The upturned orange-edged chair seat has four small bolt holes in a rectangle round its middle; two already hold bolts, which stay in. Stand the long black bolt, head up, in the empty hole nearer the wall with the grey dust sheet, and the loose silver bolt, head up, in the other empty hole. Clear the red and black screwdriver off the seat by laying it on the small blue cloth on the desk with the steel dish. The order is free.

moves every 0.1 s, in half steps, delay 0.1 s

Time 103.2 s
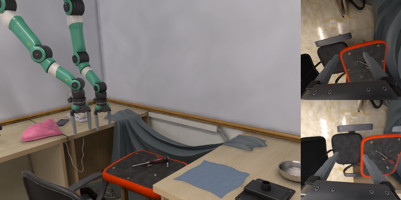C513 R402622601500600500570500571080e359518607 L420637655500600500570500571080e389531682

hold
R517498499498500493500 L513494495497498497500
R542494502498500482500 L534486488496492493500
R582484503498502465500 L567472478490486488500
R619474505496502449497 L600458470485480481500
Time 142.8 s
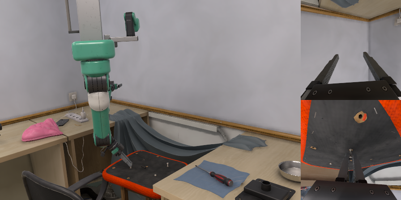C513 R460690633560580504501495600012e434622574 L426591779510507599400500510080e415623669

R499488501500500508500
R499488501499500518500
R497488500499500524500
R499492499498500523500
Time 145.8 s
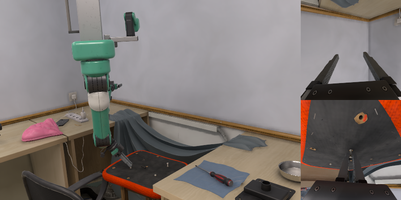C513 R460690633565576505500493600012e432622576 L426591779510507599400500510080e415623669

R494500500499500475500
hold
R497500500501500493500
hold
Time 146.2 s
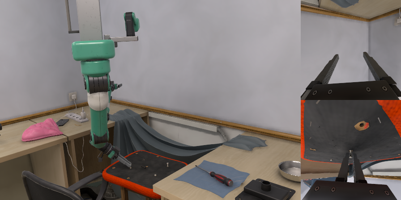C513 R459691633574567505499493600012e429620580 L426591779510507599400500510080e415623669

hold
hold
R500500500500500500511
hold
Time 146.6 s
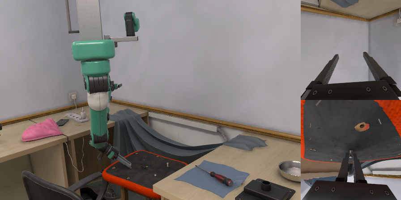C513 R459691633575566506499493600012e429620580 L426591779510507599400500510080e415623669

hold
hold
R499498501
R496490502
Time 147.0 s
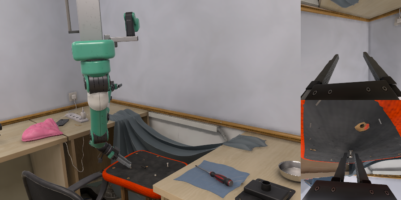C513 R459691633575566506499493600023e429620580 L426591779510507599400500510080e415623669

R493476502
R492458509503498497500
R496440521508494494500
R513428551515486487500
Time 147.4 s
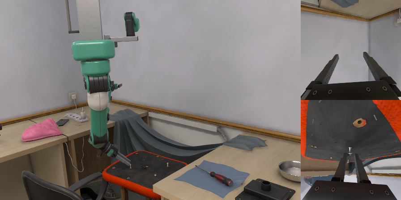C513 R458685634575565508498491600023e429621578 L426591779510507599400500510080e415623669

R532422580523478478500
R548416603529468469500
R553410616531462464500
R550402619530458459500
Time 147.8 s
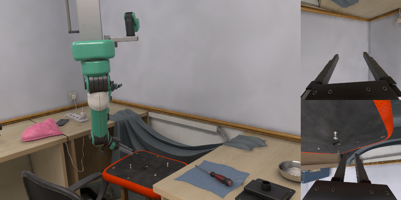C513 R464671649581552528481478596023e430621577 L426591779510507599400500510080e415623669

R545394619528456455500
R533386616524452448500
R523380612519450441500
R510376609512446435500
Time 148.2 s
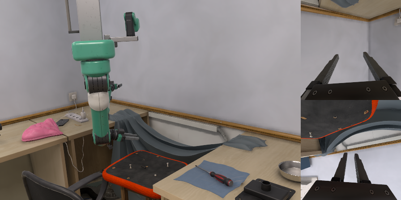C513 R471653668580523555451475583023e432621578 L426591779510507599400500510080e415623669

R499374603505444425500
R487378598495444415500
R480388588486448404500
R482402571476458395500
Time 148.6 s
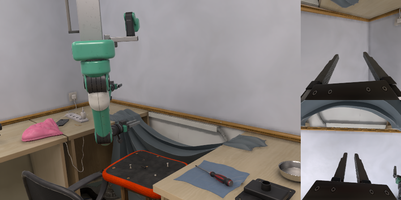C513 R470632685563491577423505563023e436621579 L426591779510507599400500510080e415623669

R492414550471472388500
R508422527472490383500
R523428508475504380500
R528436499478512380500
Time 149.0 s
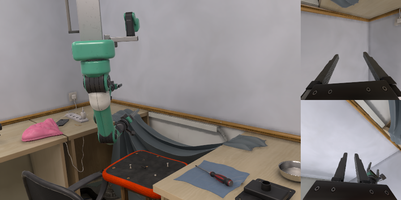C513 R471618691541470586440562550023e440621579 L426591779510507599400500510080e415623669

R530446495476516379500
R527464495475518380500
R523482496472520381500
R523502496469520381500
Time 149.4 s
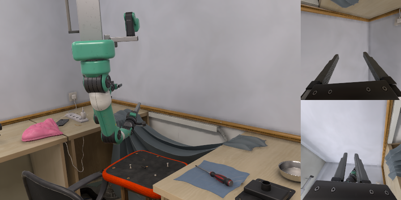C513 R476611690525460588500591542023e445621579 L426591779510507599400500510080e415623669

R524520498465520382500
R534540496460520385500
R541556495457518385500
R541570489455514387500
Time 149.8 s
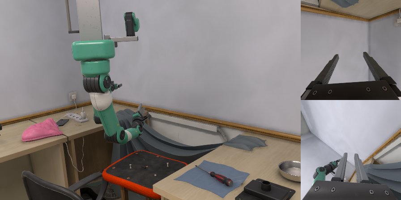C513 R481616690510468594562576519023e450620578 L426591779510507599400500510080e415623669

R535580483455508387500
R516588474457494388500
R496598463458478392500
R477612448456462401500
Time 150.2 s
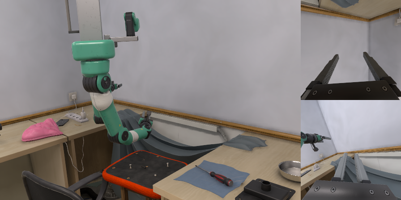C513 R485629686496490599596526507023e454620576 L426591779510507599400500510080e415623669

R468626434452454414500
R469634419448450427500
R476636409446450441500
R484632397446452452500
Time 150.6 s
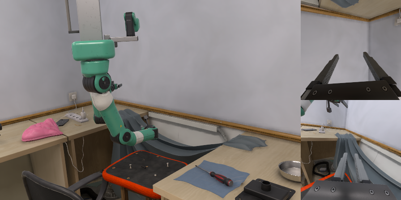C513 R480650674472524593594486532023e457620573 L426591779510507599400500510080e415623669

R490624389445456462500
R495614380445460471500
R499606373446464476500
R503594368444466483500
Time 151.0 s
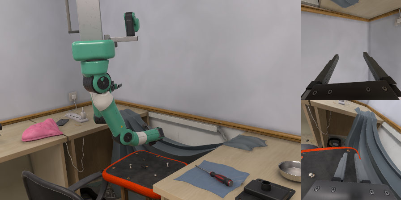C513 R479670654460556572580483557023e460620571 L426591779510507599400500510080e415623669

R506584365446470488500
R505574381453476492500
R506566404462480494500
R502552439474488495500
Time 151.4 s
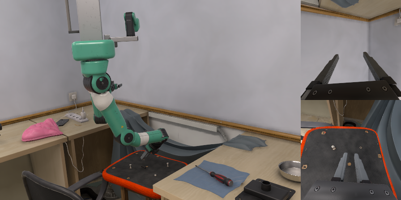C513 R479683634455575548570496572023e462620570 L426591779510507599400500510080e415623669

R500538467486492498500
R501522487
hold
hold
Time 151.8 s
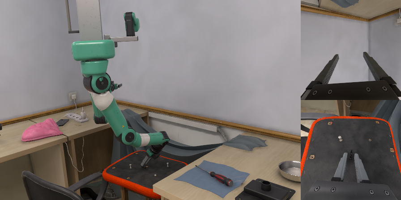C513 R480688630454579541567500574023e463619571 L426591779510507599400500510080e415623669

hold
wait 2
R500502500500504500500
R503504500500506500500
R504506498500508500500
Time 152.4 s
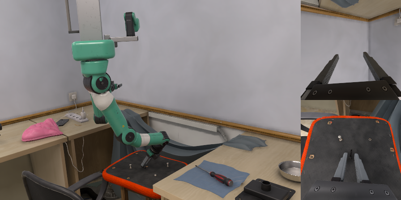C513 R480689630455579542568500573023e463619571 L426591779510507599400500510080e415623669

R504506498500508500500
R501508499
R500512500
R500514500
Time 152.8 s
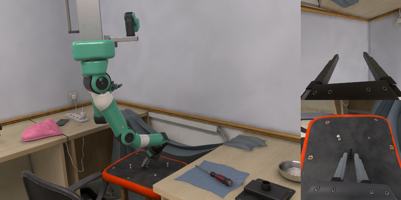C513 R480690630456579544571500571023e462620570 L426591779510507599400500510080e415623669

R500514500
R500514500
R500514500
R500514500
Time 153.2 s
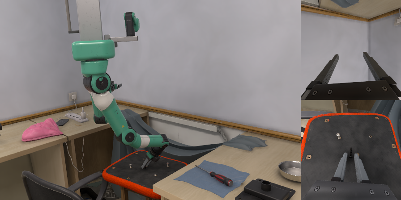C513 R480693630456579544571500571023e463619571 L426591779510507599400500510080e415623669

R500514500
R500514500
R500500500
hold
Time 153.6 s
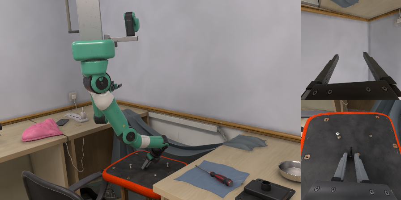C513 R480693630456578544571500571023e464619571 L426591779510507599400500510080e415623669

hold
hold
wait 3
R500498500500500500486
hold
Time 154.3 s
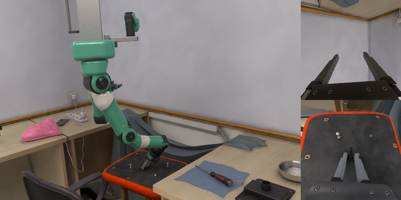C513 R480693630456579544571500571023e463619571 L426591779510507599400500510080e415623669

hold
R500500500
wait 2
R500490500500502500497
R501478501500502497497
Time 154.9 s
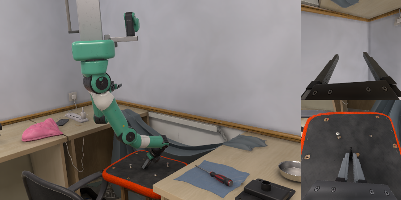C513 R480693630456579544571500571011e463619571 L426591779510507599400500510080e415623669

R500460503501506496500
R500450506503512491500
R497450509498526496500
R496458516493540502500
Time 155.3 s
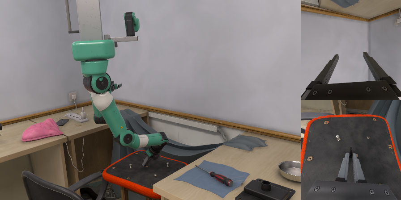C513 R481687630461580546574497567011e457622567 L426591779510507599400500510080e415623669

R496472524481560518500
R497484533470578532500
R497492535462592546500
R495498537459598552500
